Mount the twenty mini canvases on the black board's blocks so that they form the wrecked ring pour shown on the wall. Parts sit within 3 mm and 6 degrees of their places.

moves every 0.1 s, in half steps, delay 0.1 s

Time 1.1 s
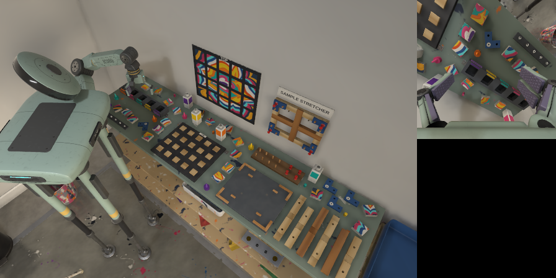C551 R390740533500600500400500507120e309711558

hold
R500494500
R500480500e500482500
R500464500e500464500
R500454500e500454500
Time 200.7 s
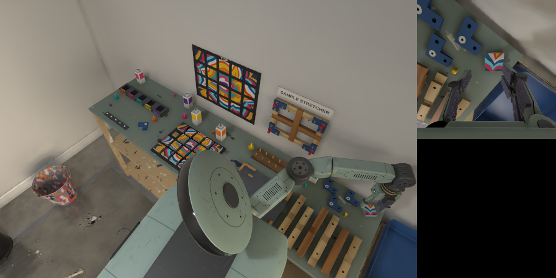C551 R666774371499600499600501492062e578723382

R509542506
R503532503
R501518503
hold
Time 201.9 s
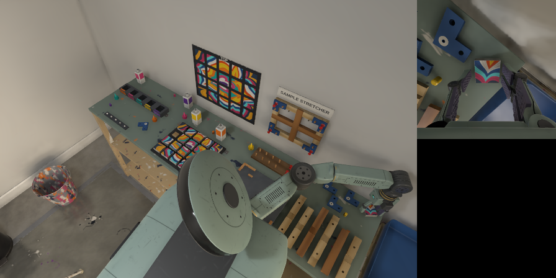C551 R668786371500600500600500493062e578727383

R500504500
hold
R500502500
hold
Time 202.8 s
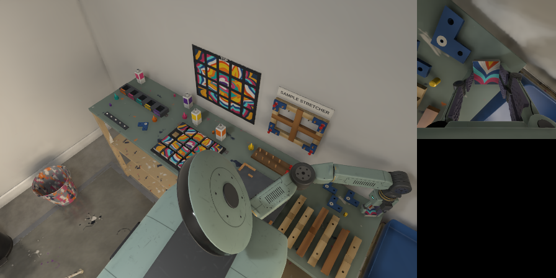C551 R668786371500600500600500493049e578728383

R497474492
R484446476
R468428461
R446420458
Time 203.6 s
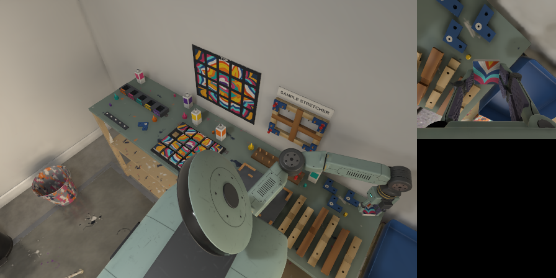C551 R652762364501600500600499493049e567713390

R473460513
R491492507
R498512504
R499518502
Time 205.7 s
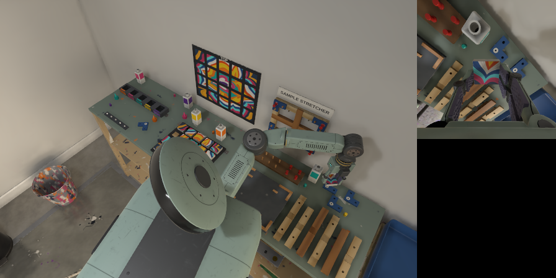C551 R623758397500600500600500505049e535709414

hold
R492496503500502500500
R481490510500506500500
R456490523500514500500
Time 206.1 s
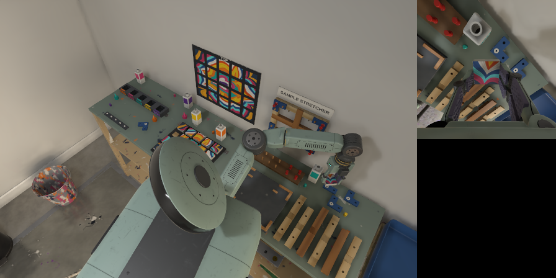C551 R621758397500600500600500504049e534709414

R431494537500522500500
R414496547500528500500
R406498550499534502500
R401500553499536502500
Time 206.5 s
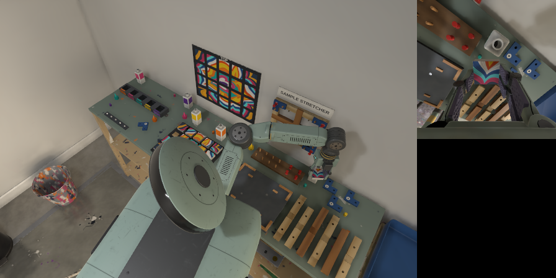C551 R607756405501600501599499487049e521708421

R402500551499534502500
R403500551499534502500
R403500551499534502500
R403500553499536502500e406524518
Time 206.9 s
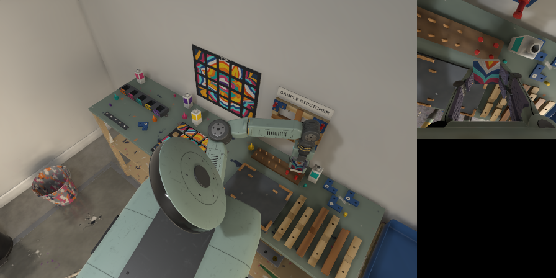C551 R586756416501600500592499462049e500709428

R403500551499536502500e409528512
R403502551499534502500e409528506
R399500552499534502500e407528501
R402500551499536502500
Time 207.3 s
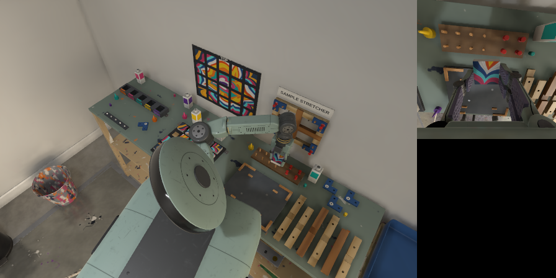C551 R565757427501600500580499440049e479715431

R401500553501536503500e409512485
R403500553502534501500e409498474
R401500553500534500500e413498469
R404500550499536502500e419494465
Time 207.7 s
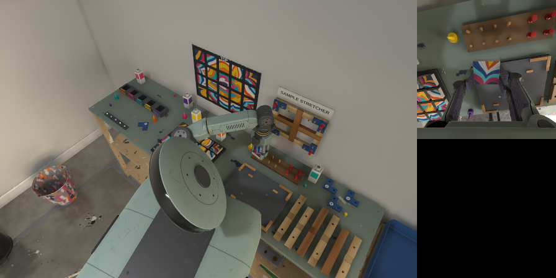C551 R545756438501600500562500422049e459718428

R402500551499536502500e424500465
R404500550500534500500e430494461
R403502551500534500500e435494458
R403500551502536501500e443506464
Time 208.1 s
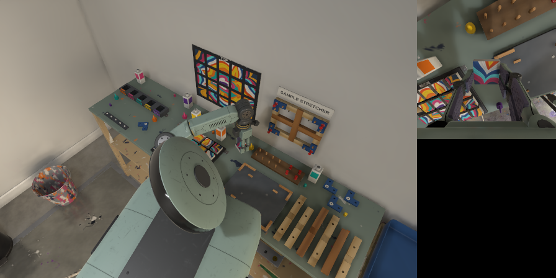C551 R524757449501600499540499408049e443718421

R403498551502536501500e449502462
R403500551501534503500e456490460
R401500553501536503500
R404500550500536500500e465500469
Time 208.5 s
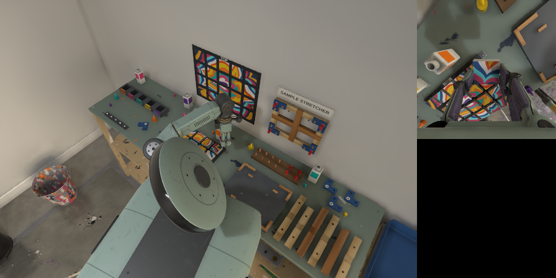C551 R503756460500600500515500401049e431717412

R404500550500534500500e472492469
R403498551502534501500e476498475
R406500550502534501500
R403502551499536502500
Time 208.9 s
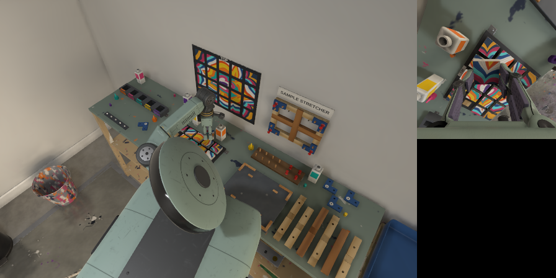C551 R483756471501600500490500401049e425718406

R401502553499536502500e491492485
R403500551502536501500e495486487
R402498551502536501500
R403504553502536501500
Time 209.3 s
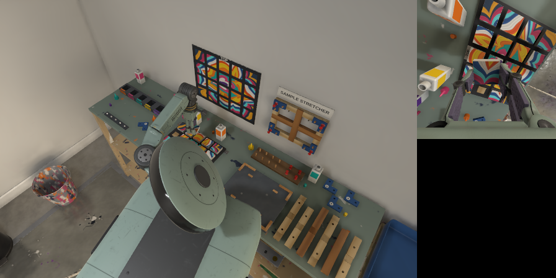C551 R462756482501600499464500407049e423718404

R405510552502534501500
R411528548502532501500
R420548543501528503500
R439566533501522503500
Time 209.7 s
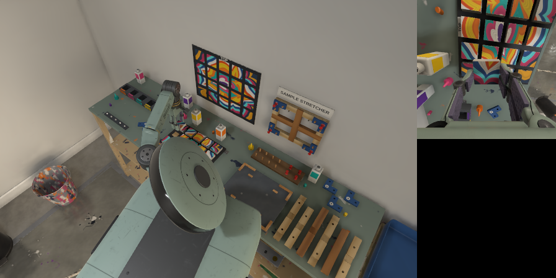C551 R442760492501600499443500418049e424721407

R462570524502514501500
R481564514502508501500
R495550507
R502532501
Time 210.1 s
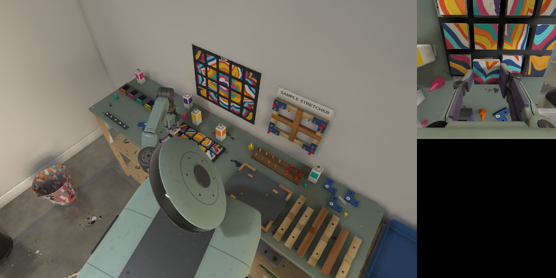C551 R434775497500600500436500423049e423729409

R503514499
R500506500
hold
hold
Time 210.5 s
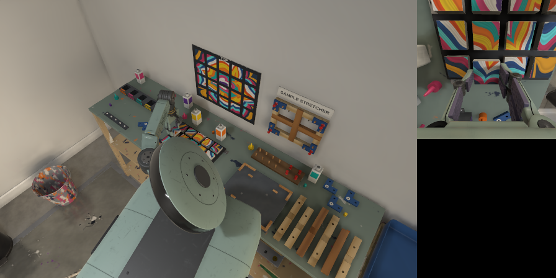C551 R434777497500600500436500423049e422730408

hold
hold
hold
R501500498
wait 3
R503502499
R503506497
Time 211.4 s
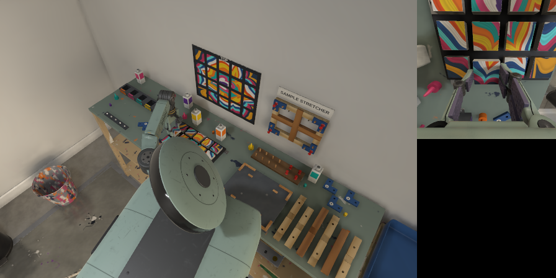C551 R434777497500600500436500423049e422731408

R503512497
R501518498
R500520500
R500518500
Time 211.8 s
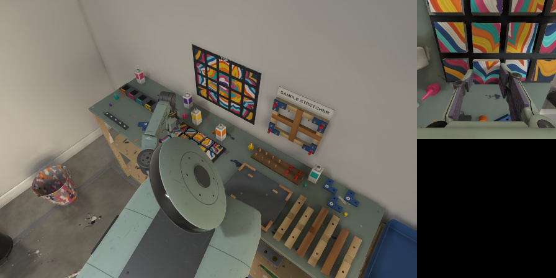C551 R435780496500600500436500423049e421732408

R500516500
R500514500
hold
hold
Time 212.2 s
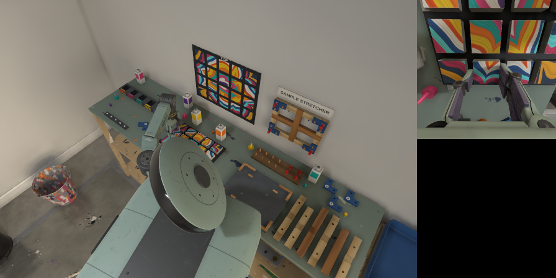C551 R435782496500600500436500423049e421733408

R502502501
R502494501
R502488501
R501484498
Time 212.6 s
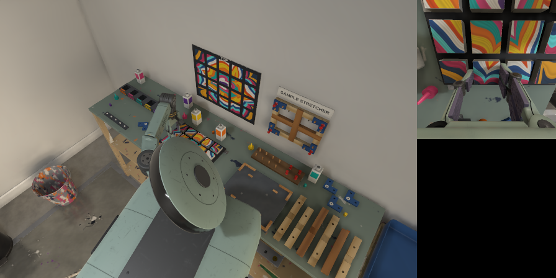C551 R435782496500600500436500423049e421733408

R498488499
R498494499
hold
hold
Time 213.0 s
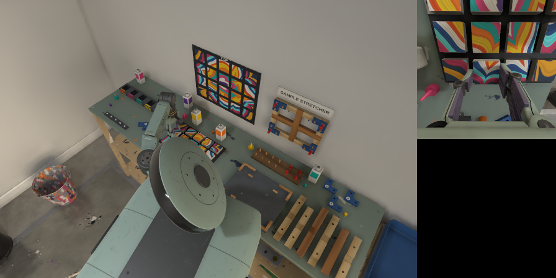C551 R435780496500600500436500423049e421732408

hold
R499506502
R498512504500502500500
R498514504
R499514502
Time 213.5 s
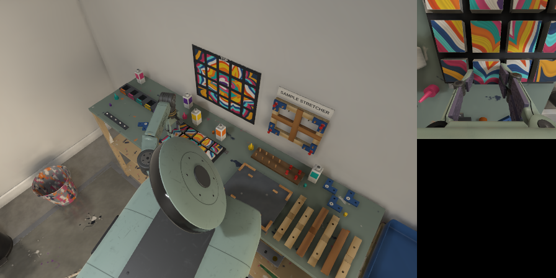C551 R435781496500600500435500424049e422732408

R500512500
R501510498
R500508500
hold
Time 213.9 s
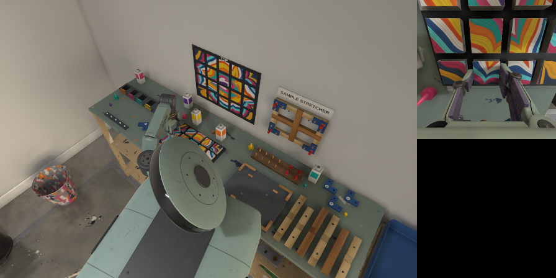C551 R435783496500600500435500424049e421733408

hold
R500502500500500500510
R500502500500500500503
hold
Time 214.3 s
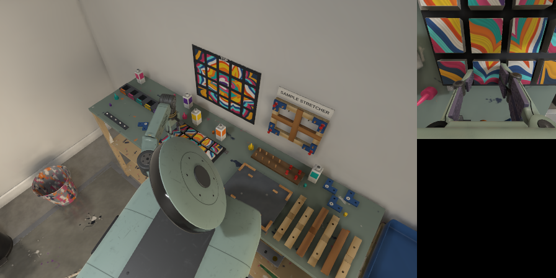C551 R435784497500600500435500424051e421734408

hold
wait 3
R500496500
R500488500
R500474500
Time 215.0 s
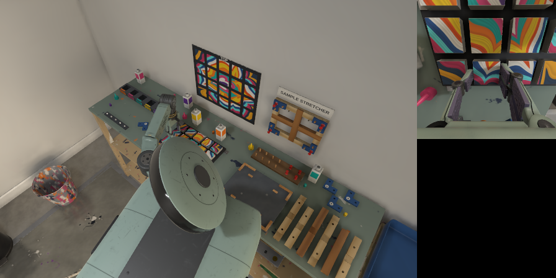C551 R435784497500600500435500424052e421734408

R497464497500500500540
R487458484500500500540
R473456470500500500540
R461456454500500500540
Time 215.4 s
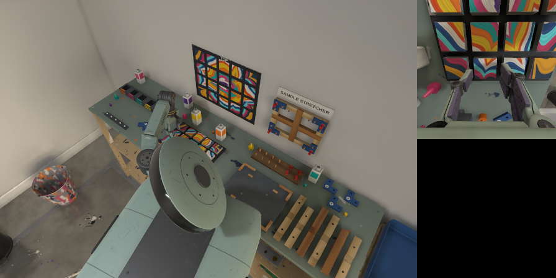C551 R434777495500600500435500424059e421730407

R451456441
R445458434
R442458431
R441456433e471468434
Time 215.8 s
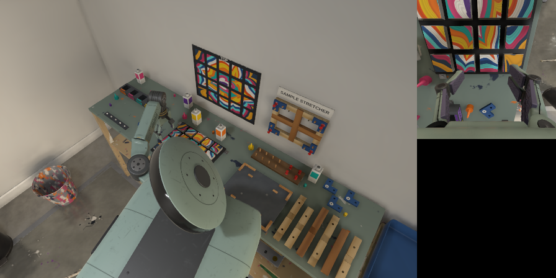C551 R422766482500600501435500424098e411725392

R441456433e477458434
R443460434e481466436
R443466434
R446474437
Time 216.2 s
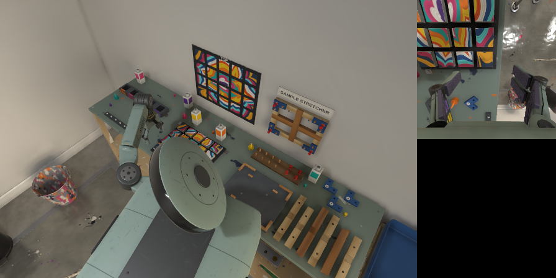C551 R412758469500600501435500424099e408719381

R454480444
R470488462
R482496480
R494500493
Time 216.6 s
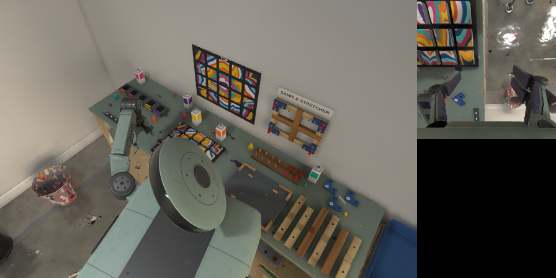C551 R402754458500600501435501424099e404717371

hold
R500500500
hold
hold
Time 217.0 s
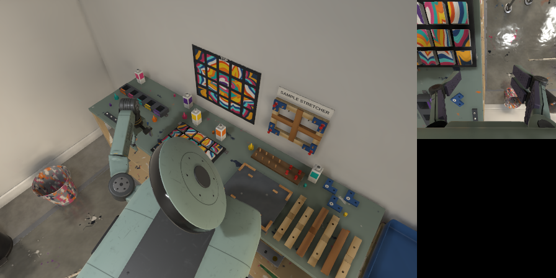C551 R401754457500600500435500424099e404717370

hold
hold
hold
hold
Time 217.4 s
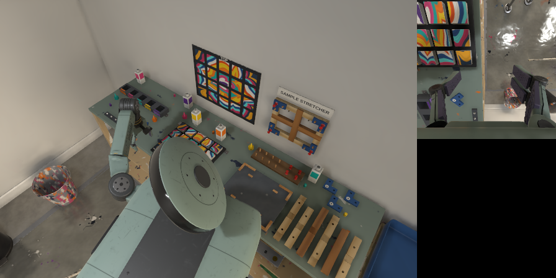C551 R401754457500600500435500424099e404717370

hold
hold
hold
hold
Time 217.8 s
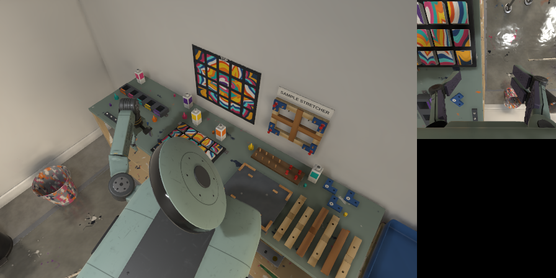C551 R401754457500600500435500424099e404717370

done
